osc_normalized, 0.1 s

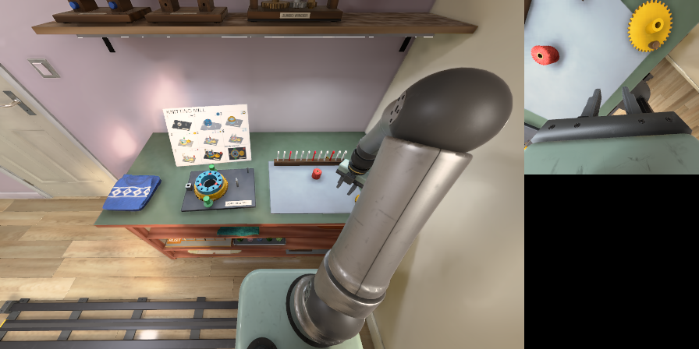R 429 -189 134, 0 0 -100, -72 -69 0, 38. Base. Head 0 50. Camera 10 150 724, 64 0 -77, 0 -100 0

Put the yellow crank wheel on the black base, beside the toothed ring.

[-0.001, -0.173, 0.006, -0.009, 0.001, 0.011, 0.30, 0.000, 0.000, 0.000, 0.000, 0.000]
